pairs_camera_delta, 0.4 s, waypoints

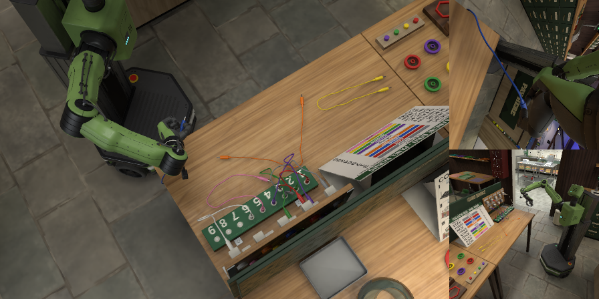R -129 -90 1659, 53 -56 64, -84 -24 48, 1, tips 18 35 106, 19 58 108, 6 45 63, -10 43 56. Base. Camera 2512, -6 -36 -93

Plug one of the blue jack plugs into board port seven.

position x=+0 y=-1 z=+0 rotation rx=+0.0 ry=-0.1 rz=+0.0 grip=-1 thumb thumb_x=+0 thumb_y=+4 thumb_z=-2 index index_x=+1 index_y=-4 index_z=-2 middle middle_x=+0 middle_y=+0 middle_z=+0 ring ring_x=+0 ring_y=+0 ring_z=+0 | base forward=+54 left=+3 turn_left=+6.4
